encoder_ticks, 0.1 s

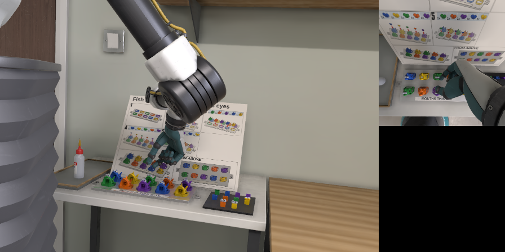R joints -10 40 101 44 -65 64, 383 -381 84, -1 61 -80, 64 -61 -47, 9, tips 15 30 124, 15 63 125, 6 44 74, -10 40 66, -21 39 60. Torso joints 461. Base. Camera -623 -263 336, 97 -21 -13, -21 -98 6
1936,2508,3195,2548,1304,2771,9,15,30,124,15,63,125,6,44,74,-10,40,66,-21,39,60,461,0,0,2048

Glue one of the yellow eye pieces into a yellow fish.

1917,2546,3186,2485,1239,2888,9,15,30,125,15,64,126,7,43,74,-10,41,65,-21,39,60,461,0,0,2048
